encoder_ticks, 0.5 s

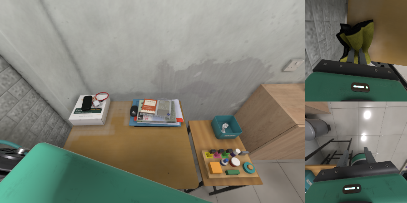R joints 1 93 -40 88 96 -51 57, 376 -695 118, 1 1 -100, -89 -46 -1, 50. L joints 17 98 -103 116 11 -20 95, 84 551 19, 0 2 -100, 31 -95 -2, 11. Torso joints 730. Base. Head 17 49. Camera 126 20 778, 63 20 -75, 29 -96 0
2062,3103,1594,3049,3136,1467,2702,50,2240,3161,875,3372,2176,1819,3134,11,730,0,0,2048,2243,2602

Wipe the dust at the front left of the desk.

2061,3108,1593,3054,3136,1469,2706,50,2254,3152,824,3343,2067,1851,3233,6,729,0,0,2047,2242,2602
